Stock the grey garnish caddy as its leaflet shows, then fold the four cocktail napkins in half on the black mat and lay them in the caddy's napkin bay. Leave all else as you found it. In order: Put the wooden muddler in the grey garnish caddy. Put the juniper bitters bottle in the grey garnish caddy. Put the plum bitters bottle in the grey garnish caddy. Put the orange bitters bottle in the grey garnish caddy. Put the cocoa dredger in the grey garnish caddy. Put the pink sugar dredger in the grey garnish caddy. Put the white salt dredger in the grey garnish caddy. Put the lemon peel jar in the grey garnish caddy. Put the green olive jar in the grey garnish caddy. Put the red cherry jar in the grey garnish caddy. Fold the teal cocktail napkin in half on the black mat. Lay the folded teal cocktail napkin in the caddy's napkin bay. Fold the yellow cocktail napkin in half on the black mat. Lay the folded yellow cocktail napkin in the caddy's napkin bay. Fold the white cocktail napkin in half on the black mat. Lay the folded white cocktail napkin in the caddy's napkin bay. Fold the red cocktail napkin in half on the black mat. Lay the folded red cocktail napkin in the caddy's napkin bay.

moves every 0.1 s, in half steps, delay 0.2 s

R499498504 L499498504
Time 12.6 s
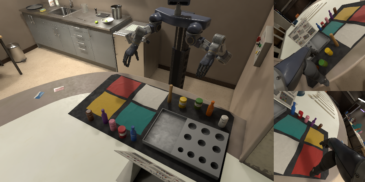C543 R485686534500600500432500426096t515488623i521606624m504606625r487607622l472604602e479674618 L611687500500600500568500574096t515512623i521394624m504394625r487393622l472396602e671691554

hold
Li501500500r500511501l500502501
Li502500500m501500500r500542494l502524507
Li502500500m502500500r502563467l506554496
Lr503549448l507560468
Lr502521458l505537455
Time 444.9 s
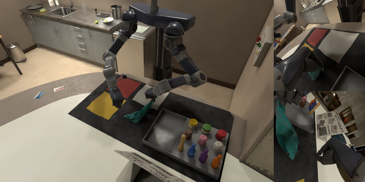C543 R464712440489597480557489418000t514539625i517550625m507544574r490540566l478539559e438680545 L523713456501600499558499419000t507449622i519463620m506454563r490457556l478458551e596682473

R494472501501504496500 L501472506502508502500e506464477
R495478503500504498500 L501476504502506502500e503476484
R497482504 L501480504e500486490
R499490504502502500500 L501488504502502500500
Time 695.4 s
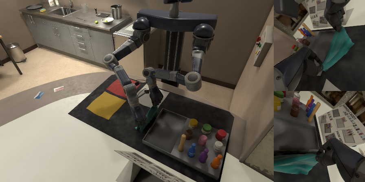C543 R504724413500600499547499411000t515539624i517552625m507545563r490543555l478542550e451665502 L527724452501600499456502590000t515462623i517448624m507455563r490457556l478458551e581660441

R531512486 L531510486
R533510486 L534512484
R536510484 L536512484
R536512484 L536512484
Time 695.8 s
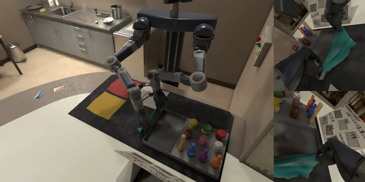C543 R511727409500600499546499411000t515539624i517552625m507545563r490543555l478542550e456666497 L533727448501600499457501590000t515462623i517448624m507455563r490457556l478458551e588660439

R534512484 L534512484498502500500e532494494
R531512486498500500500 L531514486e530492493
R529514487 L529514487e529496495
R529516487 L527516487e529500497
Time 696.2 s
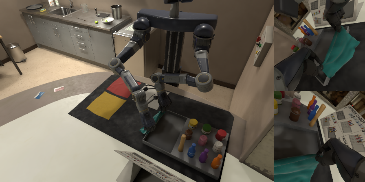C543 R518730405500600499547499412000t515539624i517552625m507545563r490543555l478542550e462667493 L540730444501600498457502590000t515462623i517448624m507455563r490457556l478458551e595660438

R529516487 L525516488e527500499
R529516487 L525516488e524502501
R527516489 L525516488e527500499
R527518489 L525518488e524502501
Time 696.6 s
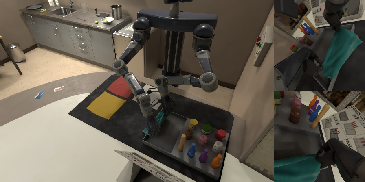C543 R524734401501600499547498412000t515539624i517552625m507545563r490543555l478542550e469668489 L546734441501600498457502590000t515462623i517448624m507455563r490457556l478458551e601660438

R527518489500500500500 L524518490e526502501
R527518489 L524518490502498502500e531512506
R525518488502500502500 L522518490
R522516490 L520518490502500500500
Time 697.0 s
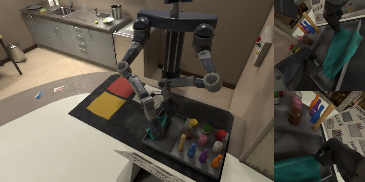C543 R530738398501600499547499412000t515539624i517552625m507545563r490543555l478542550e476669485 L551738438500600499457501590000t515462623i517448624m507455563r490457556l478458551e607661438

R520512492 L520514492
R518510493 L518510493
R518508493 L513508494
R517506495 L513508494
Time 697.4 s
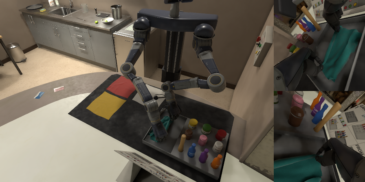C543 R534742396499600500547500412000t515539624i517552625m507545563r490543555l478542550e481669483 L555741436500600500457500590000t515462623i517448624m507455563r490457556l478458551e611662439

R517504495 L513506494
R515504495 L513504496
R513504496 L511504496
R509502498500500500500 L507502497
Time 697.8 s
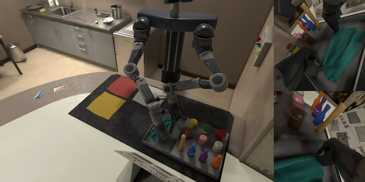C543 R538744394500600500547500412000t515539624i517552625m507545563r490543555l478542550e488670481 L558743434500600500457500590000t515462623i517448624m507455563r490457556l478458551e615662439

R504500499 L504500499
hold
L500500502
hold
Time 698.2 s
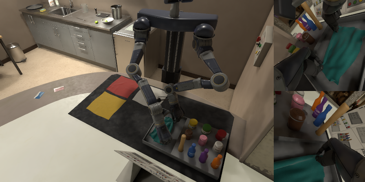C543 R540744393500600500547500412000t515539624i517552625m507545563r490543555l478542550e491670481 L560744433500600500457500590000t515462623i517448624m507455563r490457556l478458551e616662439

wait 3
L499500504
R497496506
hold
L498500502
hold
hold
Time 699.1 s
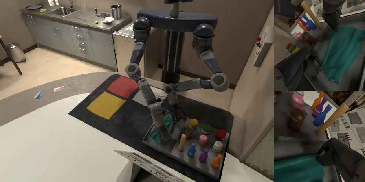C543 R540744393500600500547500411000t515539624i517552625m507545563r490543555l478542550e490670481 L559744433500600500457500590000t515462623i517448624m507455563r490457556l478458551e616662439

Rl500500501 L502498502498500500500
R499498504498500498500t501504499i500497499m500500502r500499502 L502498502496500499500t500497499i500502499m500500502r500501502l500501501
R499498504494500497500t500499500i499503500m500500504r500499504l501498505 L502498500494500497500t500503500i499494500m500500504r500504504l501503503
R499498504493500497500t500495501i498508501m499499509r500496507l501499505 L500498498493502497500t500508501i498489501m500503508r500502508l501502507
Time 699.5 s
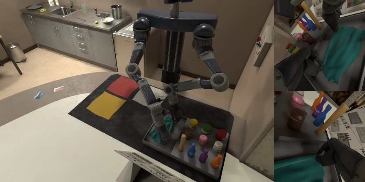C543 R540744393500600500547500412000t515539624i517552625m507545563r490543556l478542551e490670481 L559744433500600499457501590000t515462623i517448624m507455563r490457556l478458551e616662439

R499498506494500497500t500494501i498508501m500499506r500498507l501498506 L500496498491502496500t500509501i499488501m500501508r500501505l500501504
R499498506494500497500t500495500m500500503r500499505 L502496500489500494500i499493501r500500503l500500503e480498496
R499498504493500497500i500502500m500500502r500501503l501499503 L504496499489500494500m500499503r500500502l500500502
R499498504491500496500r500500502l500500502e487502504 L507496497491500496500m500500502r500500502
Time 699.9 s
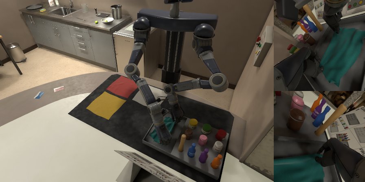C543 R540744393502600496547496412002t515535625i516559625m506544571r490540563l478540556e488671482 L560744432502600494458506590006t515469624i515438625m507457571r490460563l479461557e614662439

R499496504493500497500m500500502 L509498498493500497500r500500502l500500502
R499496504493500495500m500500502 L506498499494500497500
R499498504493500495500 L507498497494500497500r500500501
R499498506493500497500 L509498498494500497500l501500500
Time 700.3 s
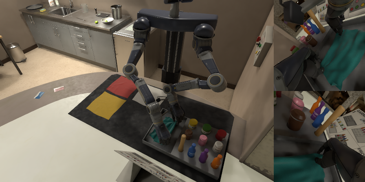C543 R540744393504599490547489412005t515532624i516561625m506544573r490540566l479539560e485672483 L561743431506599487458514590011t515471624i515435625m507457574r490460565l478461559e612662439

R499496506493500497500 L506494499
R499498504493500497500 L504488501498500500500
R499498504493500497500 L504484501498500500500
R499498504493500497500 L502484502
